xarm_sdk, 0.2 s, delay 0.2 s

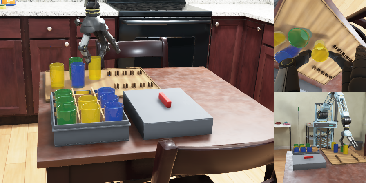R 649 378 869, 3 4 -100, 48 87 5, 48, tips 0 -38 176, 30 116 164, 0 34 178, -30 118 162. Camera 1056 -1082 1247, -14 93 -33, 99 16 3
arm.set_servo_cartesian([648.8, 378.3, 869.1, 177.4, 0.2, 151.1])
arm.set_gripper_position(271)
arm.move_thumb(0.0, -37.7, 175.8)
arm.move_index(30.3, 116.3, 164.2)
arm.move_middle(0.0, 34.1, 177.6)
arm.move_ring(-30.3, 118.1, 162.3)

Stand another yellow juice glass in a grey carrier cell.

arm.set_servo_cartesian([648.9, 376.0, 941.9, 177.4, 0.2, 151.1])
arm.set_gripper_position(186)
arm.move_thumb(0.0, -22.9, 171.9)
arm.move_index(30.3, 103.8, 172.3)
arm.move_middle(0.0, 14.2, 172.1)
arm.move_ring(-30.3, 105.3, 170.9)
